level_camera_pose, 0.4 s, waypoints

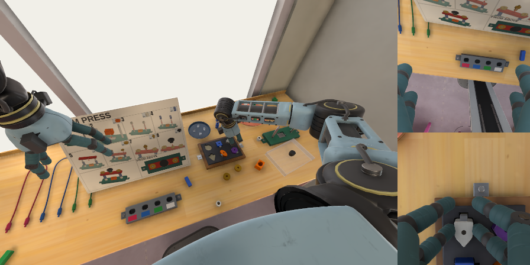R 167 587 422, 33 94 10, 30 0 -96, 18, tips 19 -17 131, 19 17 131, -19 17 131, -19 -18 131. L -285 313 173, 0 100 0, 91 0 42, 112, tips 19 66 131, 19 -66 131, -19 -66 131, -19 66 131. Base. Head -25 52. Camera 632, 0 79 61, 100 0 0
R542647355533594510530500404018t500500500i500500500m500500500r500500500 L429578293500600500591500542112t500500500i500500500m500500500r500500500 B500500500 E500500

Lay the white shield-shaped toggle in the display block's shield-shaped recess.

R542647355533594510530500404034t500492500i500508500m500502498r500499498
